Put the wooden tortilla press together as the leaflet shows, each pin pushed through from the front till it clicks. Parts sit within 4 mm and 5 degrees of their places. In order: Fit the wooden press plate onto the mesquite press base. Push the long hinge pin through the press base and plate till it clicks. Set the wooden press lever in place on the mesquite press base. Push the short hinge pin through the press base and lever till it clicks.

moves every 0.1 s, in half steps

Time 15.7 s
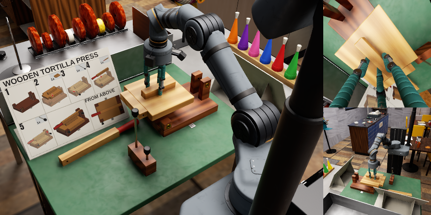C541 R504712525497600505557506418044e534624471

R584512556
R567524544
R546528531503502500500
R521516513
hold
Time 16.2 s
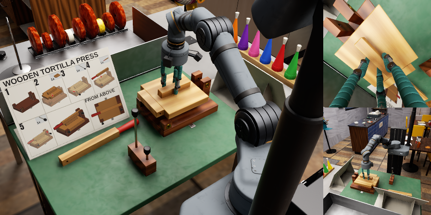C541 R517719534496600506557507418044e542629477

hold
hold
R511502512
R522508523
R522512515503500500500
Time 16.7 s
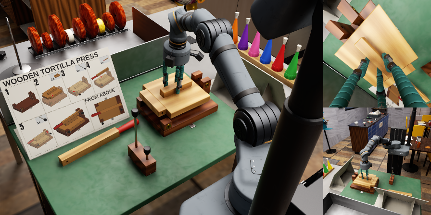C541 R520721537497600506557507418044e543631479

R511510497
R506508486
R505508487499500499500
R502516496492500494500
R497518503487498493500
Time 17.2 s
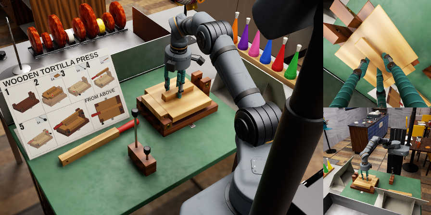C541 R521725535499600502557503418044e543633480

R496520501492498494500
R499516499
R500512497
R500510497
R499506499
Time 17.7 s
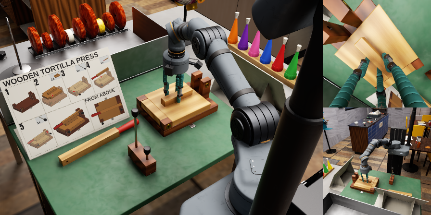C541 R520731536501600501557500418044e540639483

hold
hold
R500500497500500500522
hold
hold
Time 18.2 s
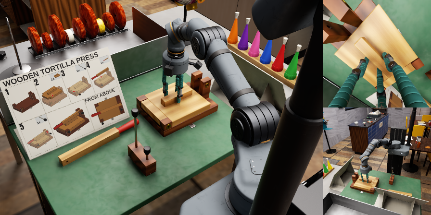C541 R520731536501600501557501418048e540639483

hold
hold
hold
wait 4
R501502501
hold
